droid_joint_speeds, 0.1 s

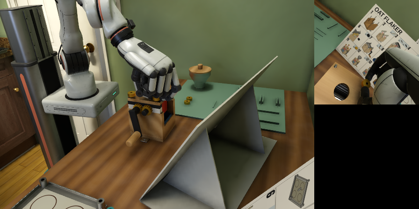R joints 44 14 93 14 54 -64, 574 -364 144, -1 0 -100, 99 -16 -1, 8, tips 25 45 155, 25 84 156, 9 64 89, -15 61 79, -31 59 72. Torso joints 409. Base. Camera 763 -973 463, -26 85 -46, 96 27 -6

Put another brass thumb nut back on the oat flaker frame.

[0.00, 0.00, 0.00, 0.00, 0.00, 0.00, 0.92, 0.000, -0.026, 0.005, 0.000, 0.021, 0.006, 0.000, 0.000, 0.000, 0.000, 0.000, 0.000, 0.000, 0.000, 0.000, 0.000, 0.000, 0.000, 0.00]
